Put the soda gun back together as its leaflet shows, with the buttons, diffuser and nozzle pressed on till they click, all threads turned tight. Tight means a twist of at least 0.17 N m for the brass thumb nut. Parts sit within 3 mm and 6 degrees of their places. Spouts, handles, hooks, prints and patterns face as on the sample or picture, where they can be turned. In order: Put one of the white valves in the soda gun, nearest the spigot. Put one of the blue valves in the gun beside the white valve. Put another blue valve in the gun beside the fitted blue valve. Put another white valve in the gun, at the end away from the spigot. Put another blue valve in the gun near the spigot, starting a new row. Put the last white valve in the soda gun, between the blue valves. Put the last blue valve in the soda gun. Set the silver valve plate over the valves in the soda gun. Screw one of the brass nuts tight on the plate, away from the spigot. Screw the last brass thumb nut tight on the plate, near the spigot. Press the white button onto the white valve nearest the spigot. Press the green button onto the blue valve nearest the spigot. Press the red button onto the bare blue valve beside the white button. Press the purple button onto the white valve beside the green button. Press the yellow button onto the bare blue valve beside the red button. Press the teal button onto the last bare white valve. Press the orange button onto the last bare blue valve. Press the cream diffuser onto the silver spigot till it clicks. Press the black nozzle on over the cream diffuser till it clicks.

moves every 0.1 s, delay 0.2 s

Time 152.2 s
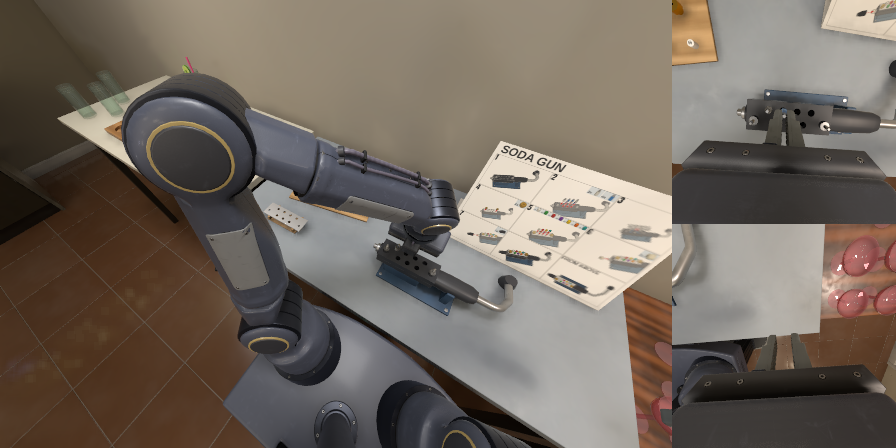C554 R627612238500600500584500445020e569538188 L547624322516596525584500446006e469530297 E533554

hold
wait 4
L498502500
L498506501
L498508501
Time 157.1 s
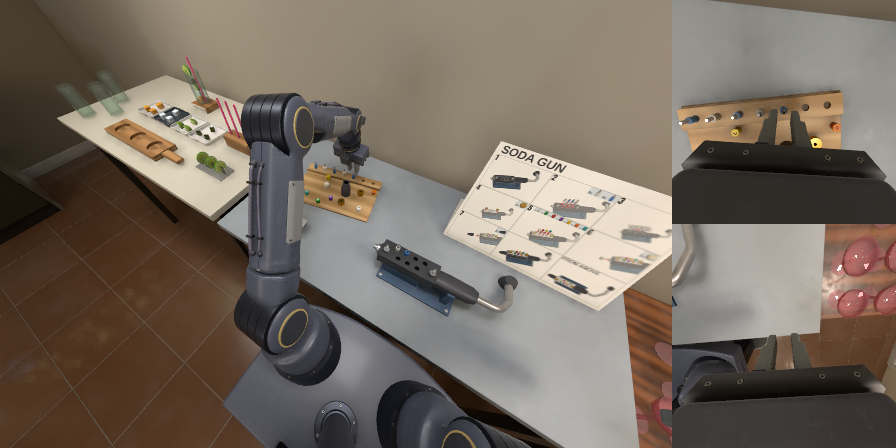C554 R627612238500600500584500445020e569538188 L518642413516596524584500445019e478551336 E533554

L499504499
hold
hold
hold
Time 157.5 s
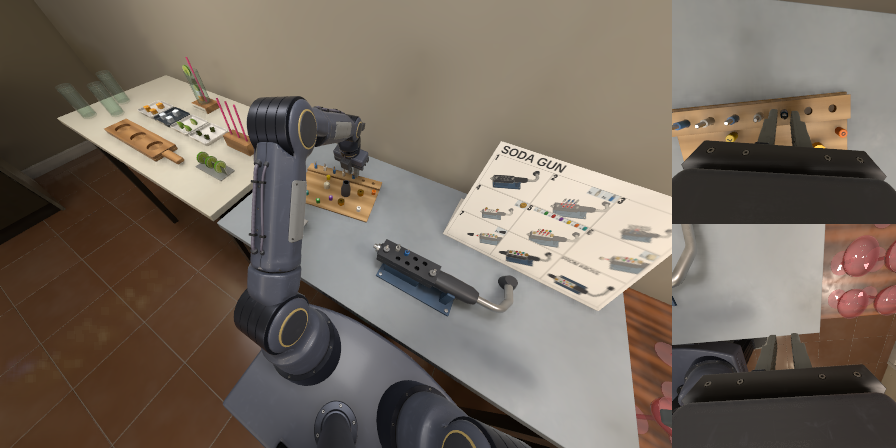C554 R627612238500600500584500445020e569538188 L518645414516596525584500446019e478552337 E533554

hold
hold
L499499499500500499481
hold
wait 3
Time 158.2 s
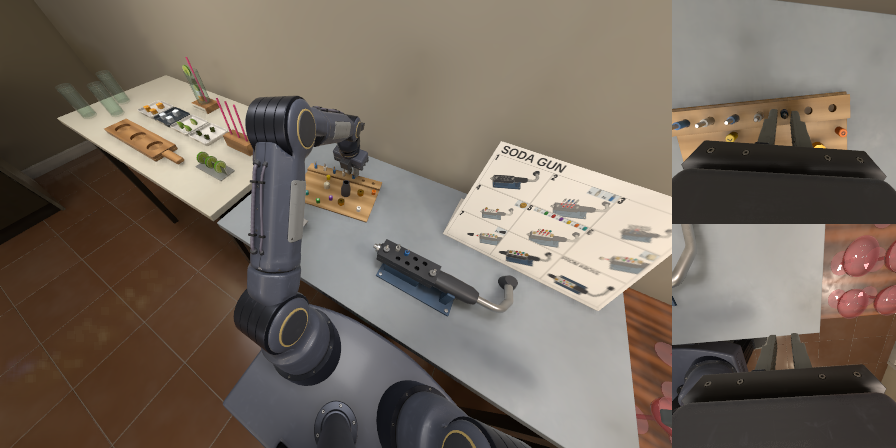C554 R627612238500600500584500445020e569538188 L517645414516596525584500446015e478552337 E533554

hold
L500495499
L500487499
L501476497
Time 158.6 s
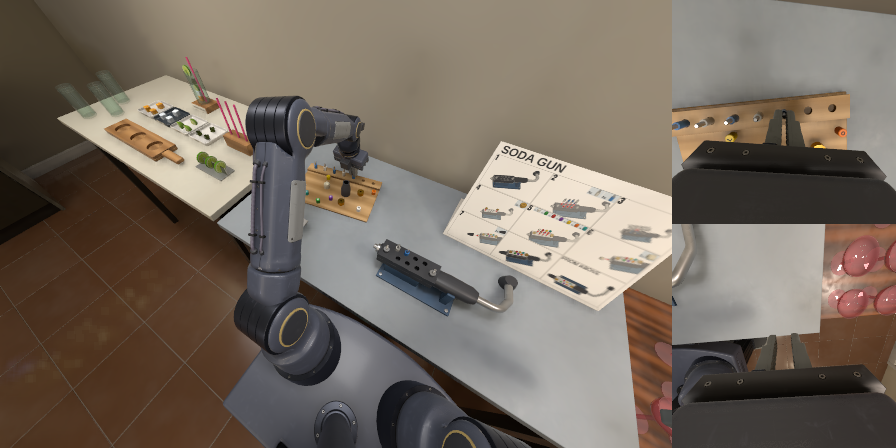C554 R627612238500600500584500445020e569538188 L518644414516596524584500446006e478552337 E533554

L502465492
L505460482
L510464471
L513473462
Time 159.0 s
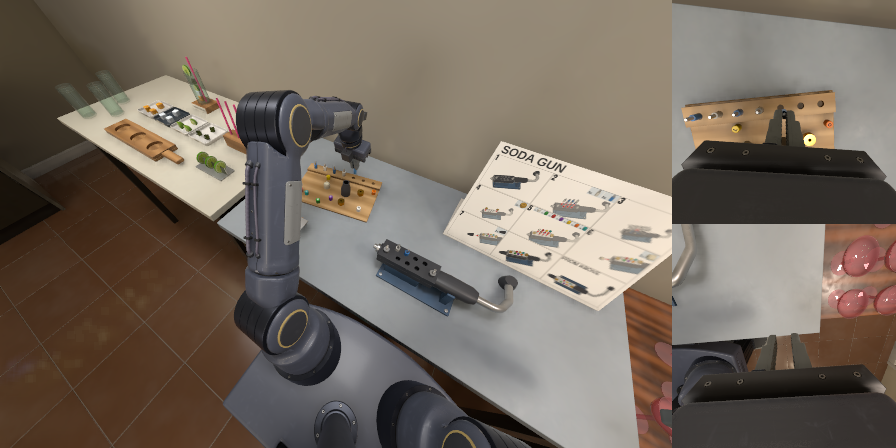C554 R627612238500600500584500445020e569538188 L519631410517595525584500446006e476546330 E533554

L516483456
L517490453
L517492451
L517493451
